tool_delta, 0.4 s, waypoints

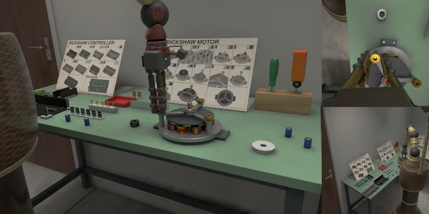R -15 267 799, 1 100 0, 39 0 92, 27. Base. Camera 361, -2 32 95, 100 5 0

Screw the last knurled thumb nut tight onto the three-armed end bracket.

R500501500500500602491 B500500500
